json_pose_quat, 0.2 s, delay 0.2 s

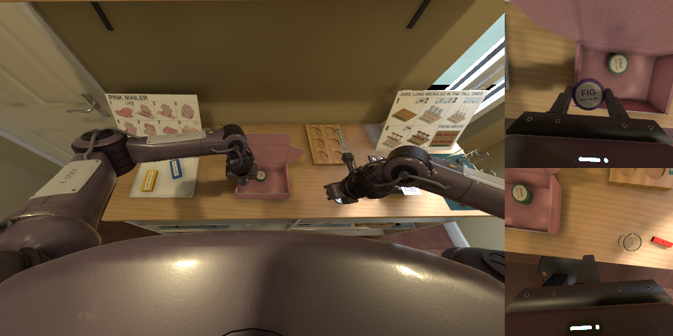R 345 -284 186, 24 5 -97, 20 -98 0, 0. L 435 38 131, 24 0 -97, 1 -100 0, 57. Base. Head 0 60. Camera 122 -2 762, 49 0 -87, 0 -100 0
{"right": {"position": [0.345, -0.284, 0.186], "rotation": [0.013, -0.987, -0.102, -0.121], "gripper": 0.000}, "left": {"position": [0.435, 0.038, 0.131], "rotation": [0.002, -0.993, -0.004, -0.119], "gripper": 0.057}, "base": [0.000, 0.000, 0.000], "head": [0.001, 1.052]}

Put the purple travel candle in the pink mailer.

{"right": {"position": [0.344, -0.285, 0.185], "rotation": [0.012, -0.987, -0.102, -0.121]}, "left": {"position": [0.424, -0.041, 0.124], "gripper": 0.047}, "head": [0.004, 1.051]}
